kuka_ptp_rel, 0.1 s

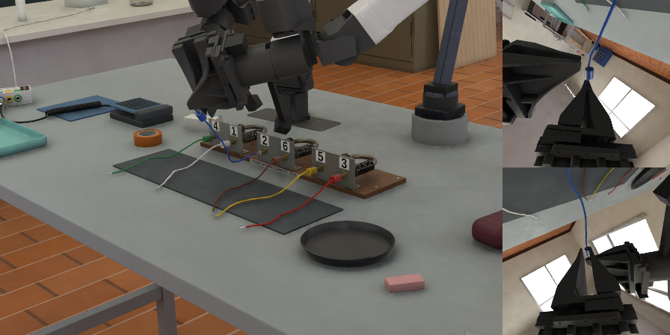R joints 10 -15 142 -12 71 10, 417 -173 939, 78 47 -41, -37 88 30, 12. L joints 44 30 96 -22 74 18, 454 -161 962, 49 -84 -23, 76 54 -37, 1. Camera 1302 758 1293, -68 -65 -33, -68 73 -4

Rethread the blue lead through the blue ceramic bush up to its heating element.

R: PTP_REL {A1 0.00, A2 0.00, A3 -0.01, A4 0.09, A5 0.00, A6 0.00}
R: GRIP(40.0)
L: GRIP(0.0)
